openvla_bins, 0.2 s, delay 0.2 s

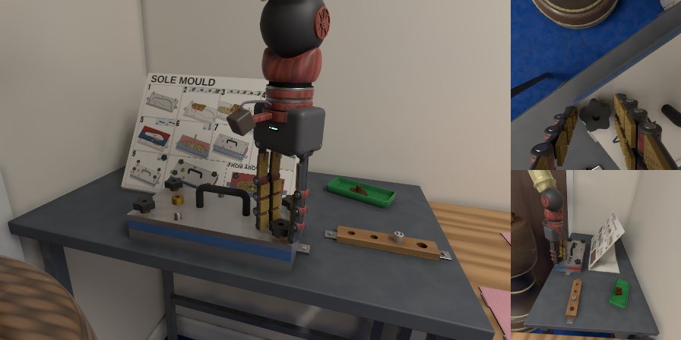R 40 80 481, -3 94 35, -65 -28 70, 44. Camera 320, 3 -94 -35

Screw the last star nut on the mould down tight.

128 128 128 130 49 97 85
